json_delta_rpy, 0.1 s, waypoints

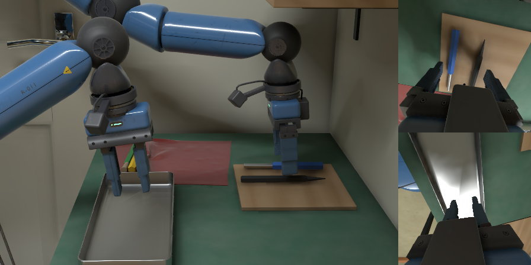R 454 -122 85, 15 2 -99, 98 10 15, 34. L 706 119 45, 9 1 -100, 10 -100 0, 94. Base. Camera 631 -981 464, -8 94 -32, 100 8 0

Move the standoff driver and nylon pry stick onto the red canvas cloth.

{"right": {"position": {"x": 0.3, "y": 0.1, "z": 1.0}}, "left": {"position": {"x": -0.6, "y": -0.6, "z": -21.0}, "rotation": {"roll": 0.0, "pitch": -0.7, "yaw": -0.4}}, "base": {"forward": 0.4, "left": -0.1, "turn_left": 0.0}}
